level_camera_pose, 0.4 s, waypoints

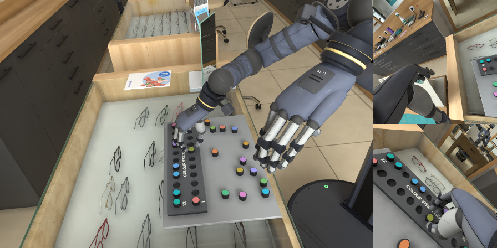R -37 586 656, -2 100 -1, -97 -2 -26, 25, tips 15 26 125, 24 66 125, 7 66 126, -10 41 62, -22 40 56. L 142 320 348, 0 100 0, 89 0 46, 96, tips 15 12 123, 21 -106 124, 4 -106 125, -13 -107 122, -28 -104 102. Base. Camera 1435, -5 61 79, 100 9 0
R491647414498600499403498474025t500500500i500500500m500500500r500500500l500500500 L535580337500600500589500546096t500500500i500500500m500500500r500500500l500500500 B500500500

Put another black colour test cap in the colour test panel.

R506645413498600499405498470027t500499500i500502500m500502500r500500503l500500502
